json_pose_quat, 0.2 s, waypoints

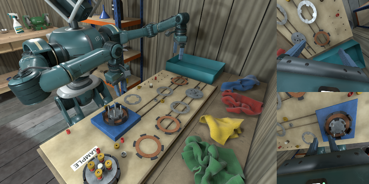R 370 -19 168, 1 12 -99, 0 -99 -12, 34. L 401 457 224, 1 0 -100, -71 70 -1, 110. Base. Camera 822 -421 567, -54 63 -56, 76 65 -1
{"right": {"position": [0.370, -0.019, 0.168], "rotation": [0.062, -0.998, -0.001, -0.005], "gripper": 0.034}, "left": {"position": [0.401, 0.457, 0.224], "rotation": [0.004, -0.384, 0.923, -0.002], "gripper": 0.110}, "base": [0.000, 0.000, 0.000]}

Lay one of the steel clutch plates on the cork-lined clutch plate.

{"right": {"position": [0.342, 0.016, 0.152], "rotation": [0.039, -0.999, 0.035, -0.004]}}
